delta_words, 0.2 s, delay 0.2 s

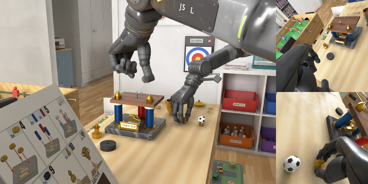R 182 361 951, 0 100 -1, -77 0 -64, 18, tips 15 30 124, 24 62 125, 6 64 125, -10 40 65, -21 39 59. L 1 125 580, 12 99 8, 53 0 -85, 28, tips 16 -17 107, 16 -76 108, 6 -44 74, -10 -40 66, -21 -39 60. Base. Camera 1125, 0 25 97, 100 0 0

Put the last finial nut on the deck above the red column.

R up 12 close 16t501520494i498489497m500490496r500500496l501501496 L right 0 close 1t500500500i500500500m500500500r500500500l500500500 B500500500
